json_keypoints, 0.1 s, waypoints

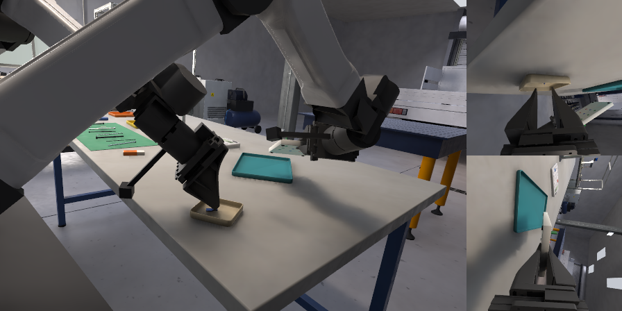R 647 -256 116, 67 65 -36, 28 23 93, 12. L 419 -216 26, 61 -46 -64, 61 79 1, 28. Camera 84 -553 241, 73 64 -26, 68 -73 9
{"right": {"points": [567.4, -334.0, 159.3, 642.9, -259.2, 101.2, 651.7, -251.9, 130.9]}, "left": {"points": [345.5, -160.5, 103.0, 433.6, -197.1, 26.4, 404.5, -235.0, 25.9]}}

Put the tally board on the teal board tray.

{"right": {"points": [568.4, -333.3, 159.5, 645.8, -258.3, 105.5, 652.1, -253.4, 125.8]}, "left": {"points": [345.6, -160.5, 103.1, 433.6, -197.1, 26.4, 404.5, -235.0, 25.9]}}
